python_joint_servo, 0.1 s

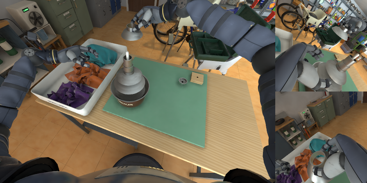R joints 91 25 -83 71 113 -39 40, 663 51 378, -21 79 -57, 96 26 0, 26, tips 15 19 124, 15 74 126, 6 45 63, -10 42 56, -22 41 51. L joints 29 51 -15 89 119 -65 15, 539 240 281, -25 -92 -32, -97 26 0, 60, tips 15 -9 124, 24 -84 126, 6 -84 125, -10 -40 66, -22 -39 59. Torso joints 727. Base. Camera 123 4 628, 58 3 -82, 5 -100 0
right.servo_j([1.592, 0.434, -1.443, 1.234, 1.970, -0.673, 0.692])
right.gripper.move(0.026)
right.move_thumb(0.015, 0.019, 0.124)
right.move_index(0.015, 0.074, 0.126)
right.move_middle(0.006, 0.045, 0.063)
right.move_ring(-0.010, 0.042, 0.056)
right.move_little(-0.022, 0.041, 0.051)
left.servo_j([0.499, 0.896, -0.254, 1.559, 2.085, -1.132, 0.259])
left.gripper.move(0.060)
left.move_thumb(0.015, -0.009, 0.124)
left.move_index(0.024, -0.084, 0.126)
left.move_middle(0.006, -0.084, 0.125)
left.move_ring(-0.010, -0.040, 0.066)
left.move_little(-0.022, -0.039, 0.059)
torso.move(0.727)
base.move(0.000, 0.000, 0.000)

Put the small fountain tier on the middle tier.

right.servo_j([1.619, 0.511, -1.449, 1.414, 1.960, -0.671, 0.757])
right.gripper.move(0.011)
right.move_thumb(0.017, 0.041, 0.119)
right.move_index(0.018, 0.052, 0.120)
right.move_middle(0.006, 0.044, 0.063)
right.move_ring(-0.010, 0.042, 0.057)
right.move_little(-0.021, 0.041, 0.052)
left.servo_j([0.492, 0.894, -0.254, 1.557, 2.084, -1.130, 0.250])
left.move_middle(0.006, -0.084, 0.126)
torso.move(0.731)
